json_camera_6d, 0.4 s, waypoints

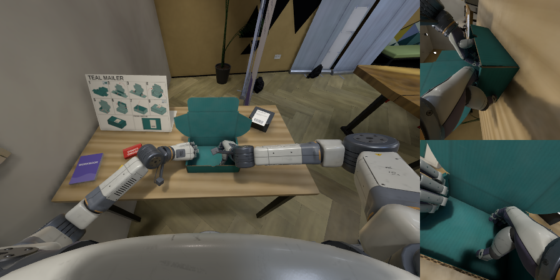R 57 79 705, -26 56 78, 1 -81 59, 80, tips 18 -2 124, 21 93 126, 4 94 124, -11 94 121, -28 96 106. L -105 64 696, 2 -3 100, -100 4 2, 9, tips 17 -36 124, 20 -60 123, 4 -62 123, -13 -62 121, -27 -64 109. Base. Head 0 52. Camera 1400, 0 -62 -79
{"right": {"position": [0.057, 0.079, 0.705], "rotation": [-0.965, -0.163, -0.207, 0.012, -0.811, 0.585], "gripper": 0.080, "thumb": [0.018, -0.002, 0.124], "index": [0.021, 0.093, 0.126], "middle": [0.004, 0.094, 0.124], "ring": [-0.011, 0.094, 0.121], "little": [-0.028, 0.096, 0.106]}, "left": {"position": [-0.105, 0.064, 0.696], "rotation": [0.036, 0.999, 0.030, -0.999, 0.035, 0.022], "gripper": 0.009, "thumb": [0.017, -0.036, 0.124], "index": [0.020, -0.060, 0.123], "middle": [0.004, -0.062, 0.123], "ring": [-0.013, -0.062, 0.121], "little": [-0.027, -0.064, 0.109]}, "base": [0.000, 0.000, 0.000], "head": [0.001, 0.907]}

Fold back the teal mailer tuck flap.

{"right": {"position": [0.059, 0.092, 0.718], "rotation": [-0.962, -0.175, -0.211, 0.012, -0.796, 0.605], "gripper": 0.079, "thumb": [0.015, 0.000, 0.124], "index": [0.021, 0.093, 0.126], "middle": [0.004, 0.093, 0.125], "ring": [-0.012, 0.096, 0.122], "little": [-0.028, 0.097, 0.106]}, "left": {"position": [-0.103, 0.056, 0.682], "rotation": [0.013, 0.975, -0.223, -1.000, 0.013, -0.003], "gripper": 0.069, "thumb": [0.015, -0.004, 0.125], "index": [0.021, -0.088, 0.125], "middle": [0.004, -0.087, 0.125], "ring": [-0.013, -0.085, 0.123], "little": [-0.027, -0.089, 0.109]}, "base": [0.000, 0.000, 0.001], "head": [0.008, 0.906]}
